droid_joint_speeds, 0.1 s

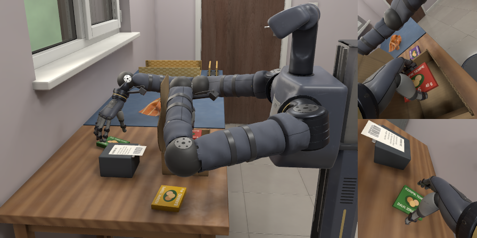R joints 79 24 -63 49 92 -72 -43, 705 -158 832, 0 0 -100, 48 88 0, 96, tips 15 -12 123, 21 106 124, 4 106 125, -13 107 122, -28 104 102. L joints 82 25 -71 113 91 -70 -3, 399 -52 887, 0 0 -100, -1 100 0, 75, tips 15 -2 125, 21 -92 125, 4 -92 125, -13 -92 121, -27 -89 109. Torso joints 529. Base. Camera 294 1116 1368, 11 -93 -34, -99 -11 -1

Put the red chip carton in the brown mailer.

[0.00, 0.00, 0.00, 0.01, 0.00, 0.00, 0.00, 0.00, 0.000, 0.000, 0.000, 0.000, 0.000, 0.000, 0.000, 0.000, 0.000, 0.000, 0.000, 0.000, 0.000, 0.000, 0.000, -0.35, 0.08, -0.22, 0.09, -0.37, 0.23, -0.07, 0.37, 0.000, 0.000, 0.000, 0.000, 0.000, 0.000, 0.000, 0.000, 0.000, 0.000, 0.000, 0.000, 0.000, 0.000, 0.000, 0.000, 0.000, 0.000, 0.00]
